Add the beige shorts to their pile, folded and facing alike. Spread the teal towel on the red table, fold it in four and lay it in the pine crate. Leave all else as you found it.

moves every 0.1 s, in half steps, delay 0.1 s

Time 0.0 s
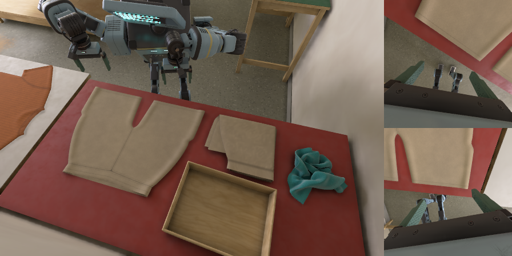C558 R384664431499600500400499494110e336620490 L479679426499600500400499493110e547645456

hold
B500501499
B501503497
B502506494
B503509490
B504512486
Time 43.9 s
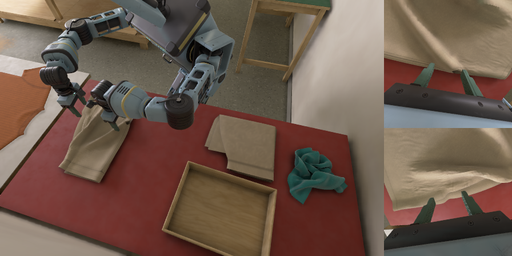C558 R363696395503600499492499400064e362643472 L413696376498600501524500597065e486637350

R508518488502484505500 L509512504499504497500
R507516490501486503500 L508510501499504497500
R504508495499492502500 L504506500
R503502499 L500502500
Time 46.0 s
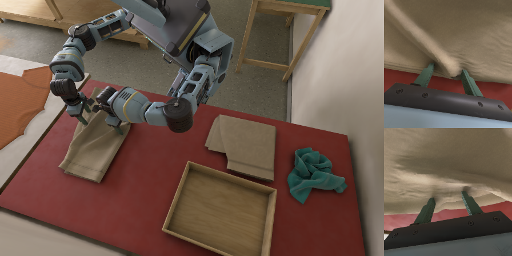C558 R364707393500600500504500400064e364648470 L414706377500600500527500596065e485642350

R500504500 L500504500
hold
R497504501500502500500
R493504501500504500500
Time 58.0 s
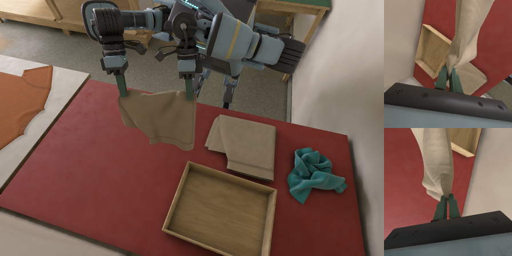C558 R451629358506587451517451415007e413615445 L507629358507587451500549587008e577600380

B463533564
B466532560
B468530556
B471527551
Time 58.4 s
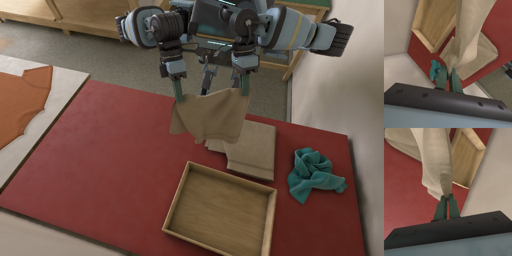C558 R495629355514587453533451419007e442615433 L551629365516587453484549586008e616600399

B475524545
B479521538
B484516530
R498500499 B488512521
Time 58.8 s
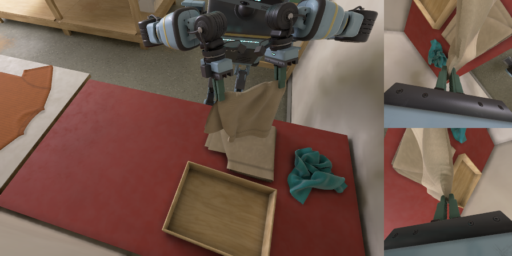C558 R525629357520587455542451424007e462615428 L579629373521587455474549583008e639600415

B493507512
hold
hold
hold
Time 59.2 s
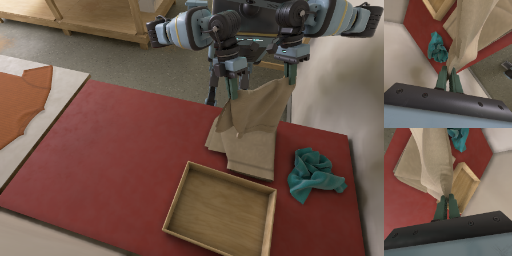C558 R529629357521587455543451425007e466615427 L583629375522587456473549583008e643600418

hold
hold
hold
hold
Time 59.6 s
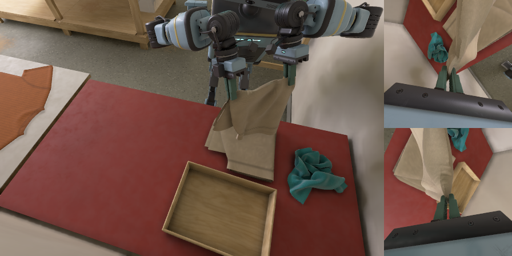C558 R529629357521587455543451425007e466615427 L583629375522587456473549583008e642600418

hold
hold
hold
hold
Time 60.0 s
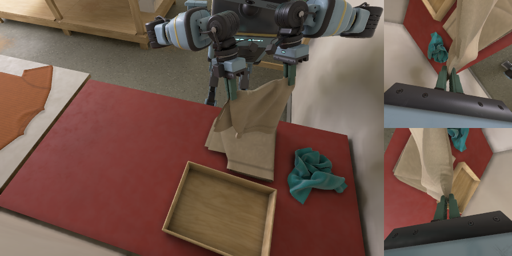C558 R529629357521587455543451425007e466615427 L583629375522587456473549583008e642600418

hold
hold
hold
hold
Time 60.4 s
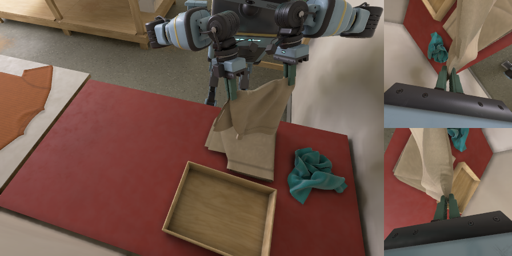C558 R529629357521587455543451425007e466615427 L583629375522587456473549583008e642600418

hold
hold
hold
hold
hold
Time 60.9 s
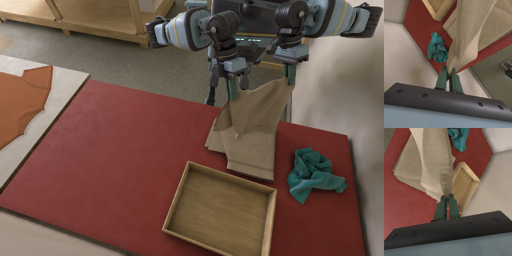C558 R529629357521587455543451425007e466615427 L583629375522587456473549583008e642600418

hold
hold
hold
R499498497499504502500 L500498491499504502500
R496498494498508504500 L500498480498506504500
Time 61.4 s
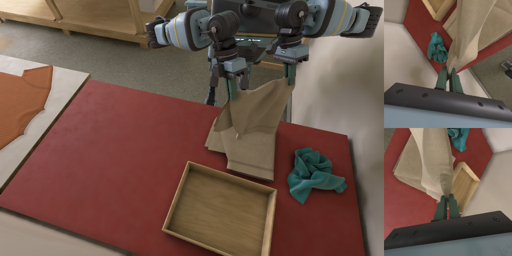C558 R529629357520587455543451424007e466615427 L583629374521587455474549583008e643600418

R495498491500510504500 L500498471499508506500
R495498491500510504500 L499498469499510506500
R493498490499512506500 L498498466499512508500
R492498490499516508500 L498498462499514508500
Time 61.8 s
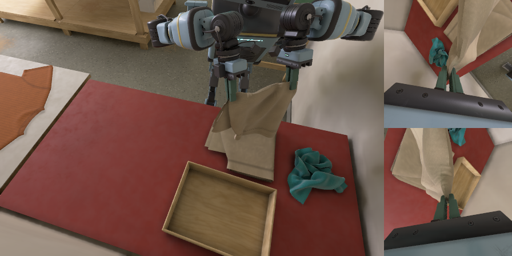C558 R528628355513587453538452421007e468613427 L583629367514588454477548584008e644602416

R492498488499516508500 L497498459499514508500
R493498486499516508500 L496498456498514510500
R491500485499518508500 L494500455498516510500
R493500486499518508500 L495500454500516511500
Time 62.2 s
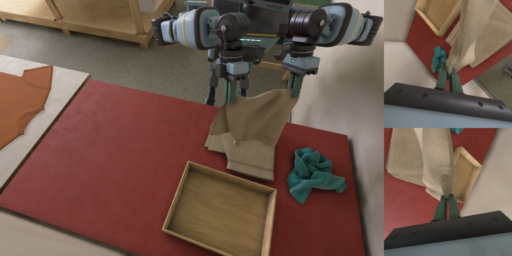C558 R526628352502587452531453417007e473611426 L582628358503588452484548586008e646606415

R491500485499518508500 L495498452500516511500e502512495
R491498485499518508500 L494498451498516510500e502510496
R491498485499520508500 L491498452498518510500
R491500485499520506500 L490500454497518507500
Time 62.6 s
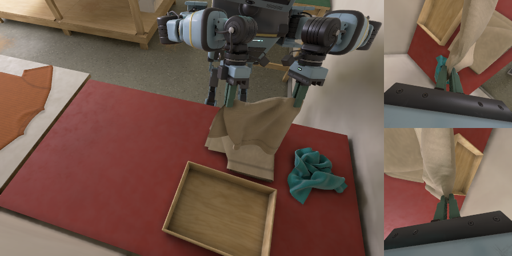C558 R525628349490587451522454414007e479609425 L581628348490587452491547588008e645609413

R492502483498518499500 L490502454497518501500
R492502483497518492500 L489502456496518494500
R491504485498518490500 L488502457496516489500
R493504486498516490500 L490502458496516489500
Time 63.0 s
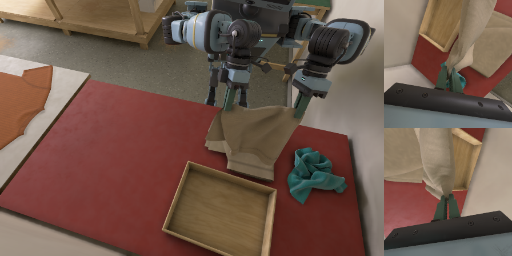C558 R523629345486587452508453412007e482610424 L579629338487587452504549587008e639611411

R495504487497514492500 L491504461497516492500
R494504489497514492500 L492506464497514492500
R494504489497514492500 L493504466496512494500
R493504490497514492500 L492504470496512494500
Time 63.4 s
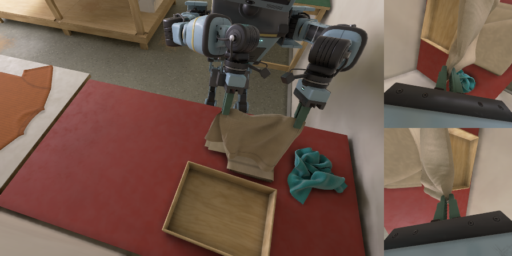C558 R522630342487587452496451413007e482611423 L577630329487587452516550585008e631613409

R495504491498510495500 L492502474498510495500
R497504492499508497500 L494502480498508495500
R497502497499506497500 L497502488499506497500
R500500500
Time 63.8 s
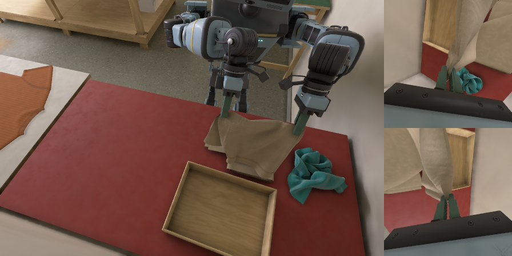C558 R521631341486587452489451414007e483612423 L576631325487587452524550584008e625613408

hold
hold
hold
hold
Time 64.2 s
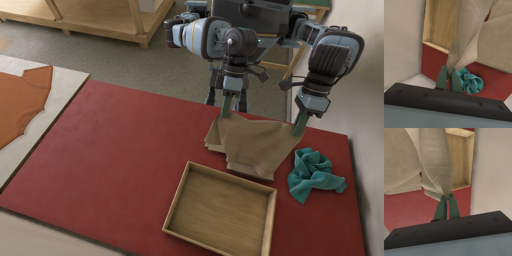C558 R521631341487587452488450414007e483612423 L576631325486587452524550583008e625613408

hold
hold
hold
hold
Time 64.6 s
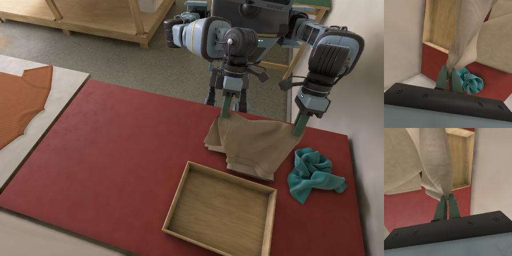C558 R521631341487587452489450414007e483612423 L576631325487587452524550583008e625613408

hold
hold
hold
hold
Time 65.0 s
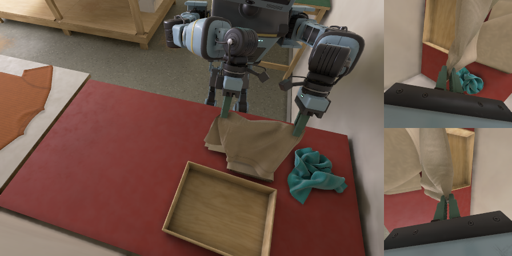C558 R521631341487587452489450414007e483612423 L576631325487587452524550583008e625613408

hold
hold
hold
hold
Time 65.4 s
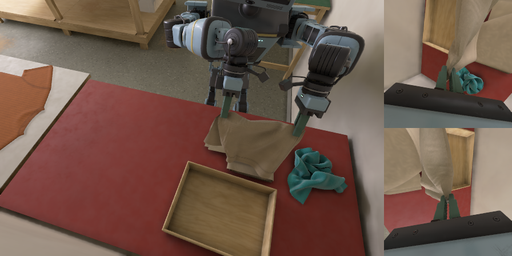C558 R521631341487587452488450414007e483612423 L576631325487587452524550583008e625613408

hold
hold
hold
hold
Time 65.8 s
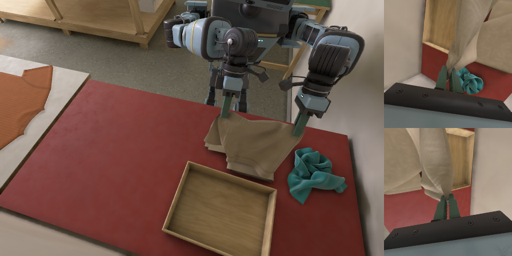C558 R521631341487587452488450414007e483612423 L576631325487587452524550583008e625613408

hold
hold
hold
hold
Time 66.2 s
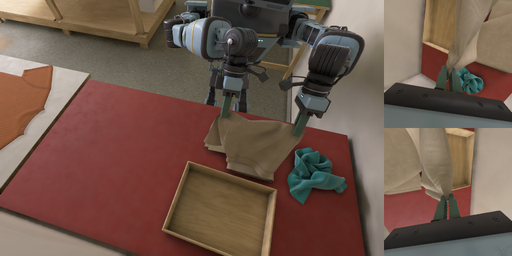C558 R521631341487587452488450414007e483612423 L576631325487587452524550583008e625613408

hold
hold
hold
hold
hold
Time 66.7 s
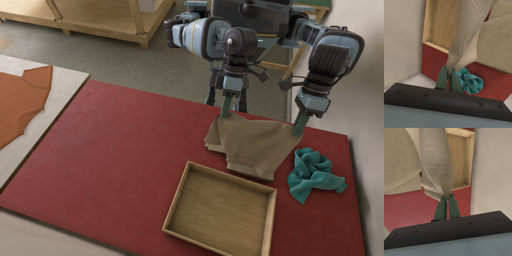C558 R521631341487587452489450414007e483612423 L576631325487587452524550583008e625613408

R498502495 L498500495
R495504487 L496502489
R495506482 L496506485
R495506482 L496508485
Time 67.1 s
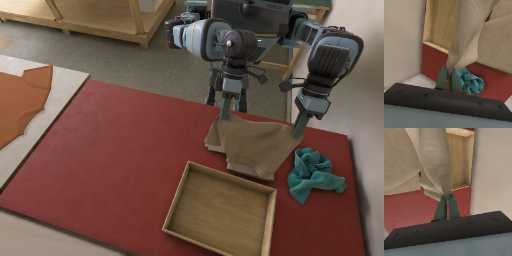C558 R520632339487587452488450414007e484612422 L575632323486587452524550584008e622614408

R497508483 L496508485
R496510485e507500499 L497508488498498499500
R496512489 L498510490
R498512495 L499512493
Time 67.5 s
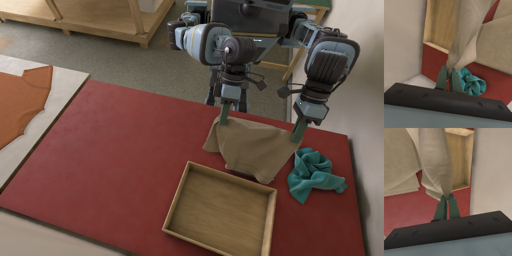C558 R519634335487587452489450414007e486613422 L575634320487587452523550583008e618615408

R499518497 L499518497
R498520499 L500522500
R500524500 L500524500
R500526500 L500526500
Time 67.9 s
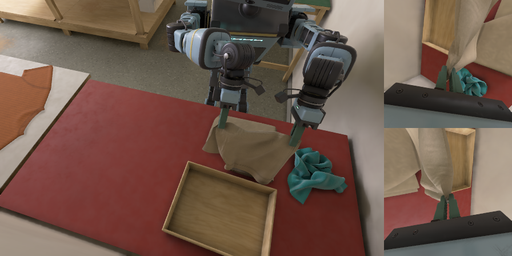C558 R519638335486587452488450414007e484615421 L574638320487587452523550583008e620617407

R500530500 L500530500e521510498
R499532502 L500532500
R499532502 L501530503499500502500
R499530502497500501500 L500530504
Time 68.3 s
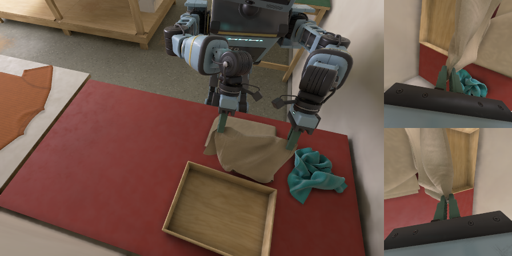C558 R519645335487587452489450414007e481619420 L574645320487586451523551583008e625620406

R502532505 L502532505497502501500
R503534508 L501534507
R501534507497500501500e481510503 L503536508497500501500
R502534510 L502534510
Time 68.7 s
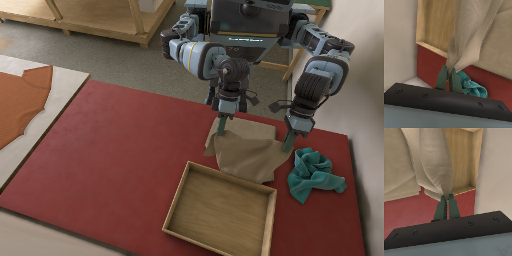C558 R519653336486586450489449415007e478622420 L575652321486585450523552582008e631624405

R503532512 L504532511
R503532512497500501500 L503532512497500501500
R505530513496500500500 L505532513495500502500
R504530515496500500500 L506530516495500502500
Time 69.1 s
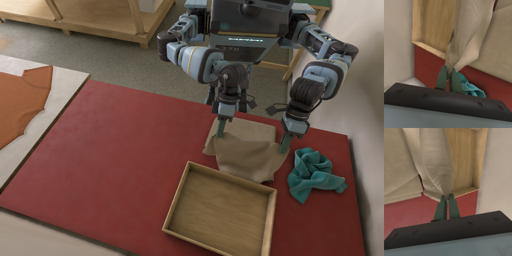C558 R520660339486584448490447416007e474625421 L576660323486584448522554581008e637627405

R504528520495500502500 L506528520495500502500e535504505
R505528522492500503500 L505528522495500502500
R506528525493502501500 L508526526495500502500
R509528528495502502500 L508528530495502502500
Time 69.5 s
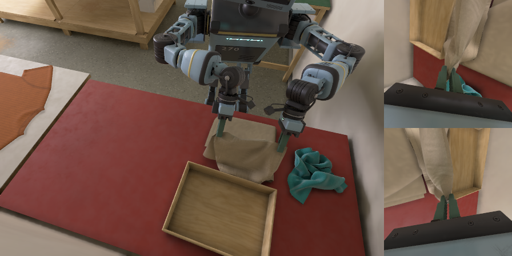C558 R521666344485582444490443419007e470628422 L577666328485582444521558579008e645629406

R508526530495500502500 L508526530493502501500
R509524533495500502500e487502505 L508526532493500501500
R509524535495500502500 L509526533495500502500
R509524535493500501500 L511526534495500502500
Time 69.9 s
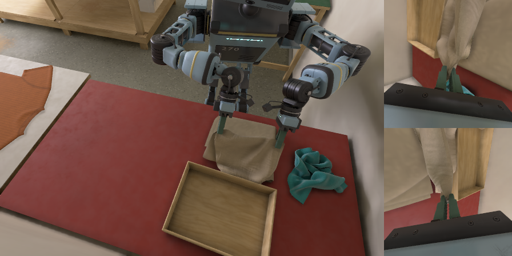C558 R523671351483579441491439421007e467629423 L579671335484579440521562576008e652632408

R509526533493500501500 L511524534495500502500
R509524533495500502500 L509522535495500502500
R509524533495500502500 L509524533493500501500
R508524530495500502500 L508524530493500501500
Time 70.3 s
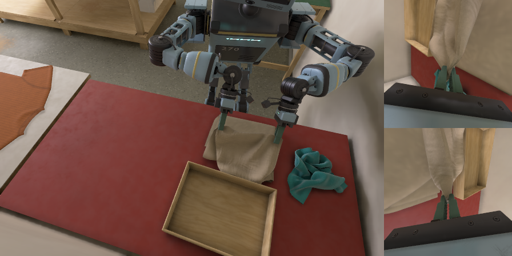C558 R525677358483576437492435424007e464631423 L581677342483575437520566573008e659635410

R508524530493500501500 L508524530494500504500
R509524528493502501500 L509524528494500504500
R509524528492502503500 L509524528493500501500e518512508
R507524527494500504500 L507522527493500501500e520510509
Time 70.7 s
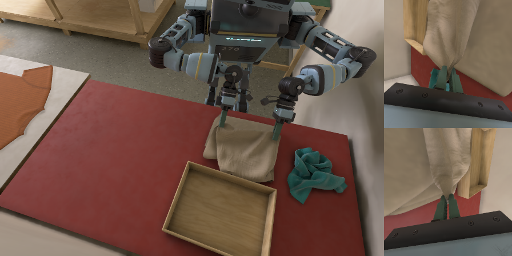C558 R527682364481572433492431428007e464634423 L582682349482572433519570569008e664638412

R507522527495500502500e503504499 L507522527493500501500e518512508
R507522527493500501500 L507522527493500501500e520516509
R508520526492500503500 L507520527492500503500e516514509
R508522526492500503500 L507522527494500504500
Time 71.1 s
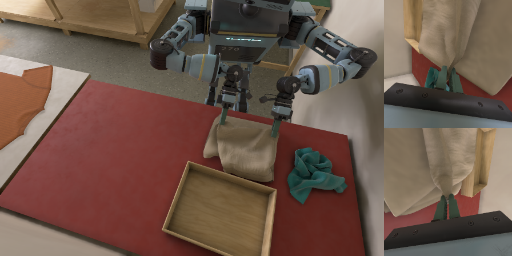C558 R529687370480568430494427432007e465636422 L584687355481568429518574565008e668641414

R508518526493500501500 L508518526495500502500
R507520527495500502500 L508520526495500502500
R506514525495500502500 L507514523493500501500
R507514523495500502500 L507514523493500501500
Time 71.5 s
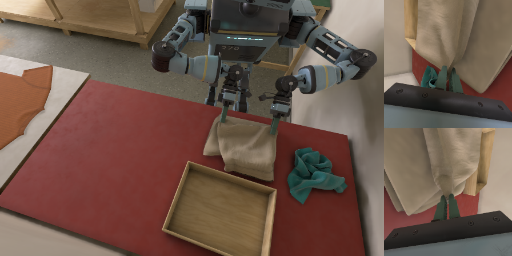C558 R530691376479564426495424435007e467638421 L586691360480564426517577562008e671644416

R505512522495500502500 L507512523495500502500
R507510523495500502500 L507512523495500502500
R505510522496500500500 L505510522
R506510520496500500500 L505510522497500501500
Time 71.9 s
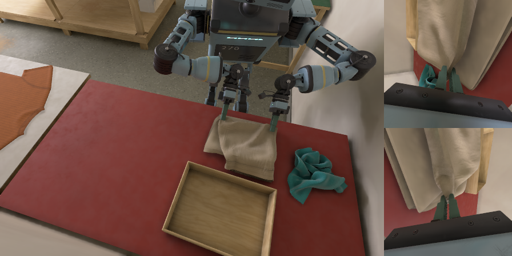C558 R532693380479561424496422438007e469640420 L587693365479561424516579559008e673647418

R504510520 L506508520496500500500
R507508519497500503500 L507508519496500500500
R505506518495500502500 L505506518497500501500
R505506518 L503506517497500501500
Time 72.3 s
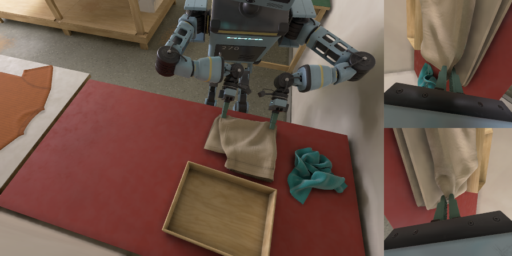C558 R533695384478559422496420440007e471642419 L588695369479559422516581557008e675649419

R504506515497500501500 L504506515497500501500
R505506513 L503504512497500501500e502502501
Re506500496 L503502508e504496500
hold
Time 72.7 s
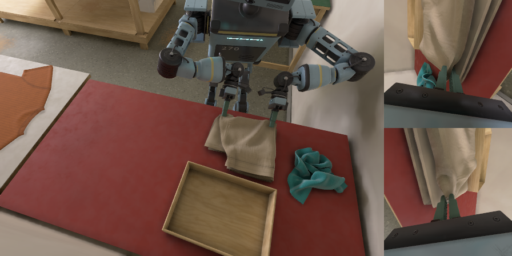C558 R533696387478558421497419441007e472644419 L589696372478557421515582555008e675650419

R500498500498500499500
hold
hold
hold
R502498501500500500505 L499500502500500500505
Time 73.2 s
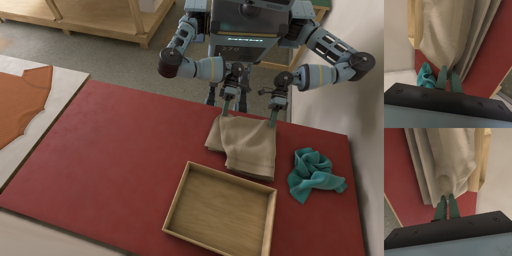C558 R533696387478557421496419442007e472643419 L589696371478557421515582555008e675650420

R502498501500500500509 L501500503500500500509
R501498503
R501498503500500500505 L501498503500500500504
R503496503 L500496504
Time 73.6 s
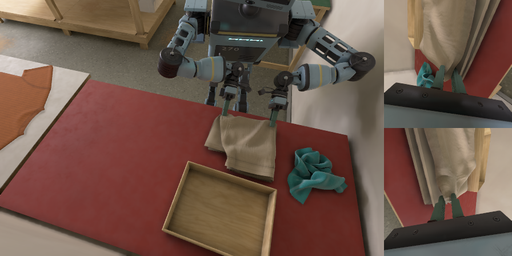C558 R534696388478557421496419442021e473643419 L589696372478557421515582555021e676650420

R503496503500500500505 L502496505500500500504
R502496505 L502496505
R502496505 L504496506
R502494510e505484498 L504494511
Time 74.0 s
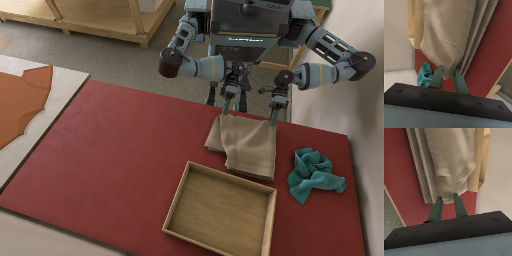C558 R534695389478557421496419442026e473643418 L589695373478557421515582555025e676650420

R504490515503500499500e512476499 L504492515503502499503
R507488523504500500500e514472498 L505488522
R508486526504500500503e519460497 L508484526503500499500
R507484527e521454498 L509484528503498497500
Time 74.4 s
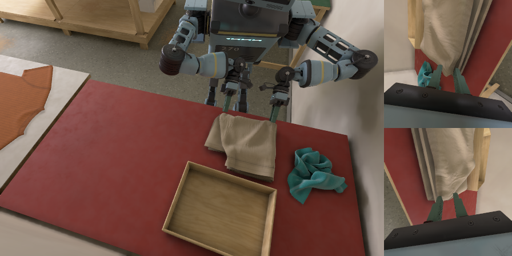C558 R536692393478559422496420440027e476636418 L590692378478559422516581557028e678648421

R507480527503500499503 L508482526505500498500
R505480522505502498500e514458504 L506478520504500500500
R502482514506504496500e506458505 L502480514506498501504
R498478505507510490500e493456510 L499478506512492503500
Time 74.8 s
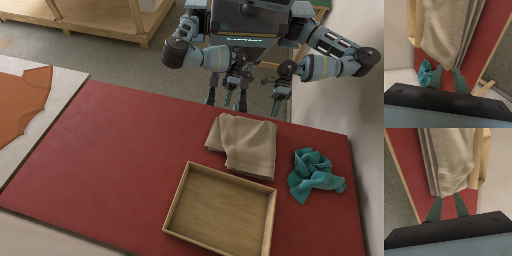C558 R537688398478562424494422438030e479628419 L592688382479562424516579560032e679645422

R492474499510516483504e480458515 L496476500516486507500
R485472493512520479500e464474517 L493478501520484509500
R481470489511520476500e454488519 L489472500520484509503
R475470487511520476500 L487472501520484509500
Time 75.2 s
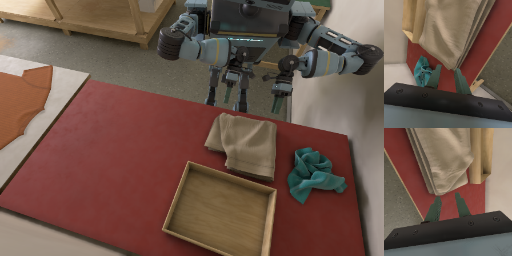C558 R534682396479571432475429434034e473622422 L590683383483571431504570571035e676640420

R472468485512520479503 L485470500520482509500
R469468482512520479500 L484474502521482507500
R468470479510520478500 L481474503520484509503
R468474479510522478500 L479476502520484509500
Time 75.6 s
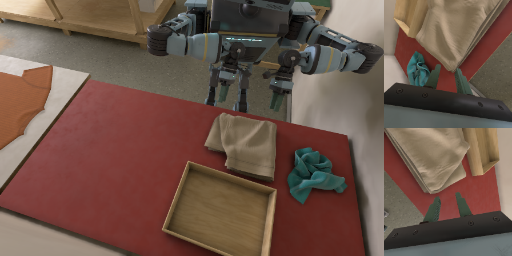C558 R527675393481579442454441434037e461621427 L587677383486579441490559580038e671636417

R470478480512522479503 L480478500518484508500
R475482478512520479500 L480482500518484508500
R478488475509522480500 L482486501518482508500
R481492474506526481500 L482492501516476507500
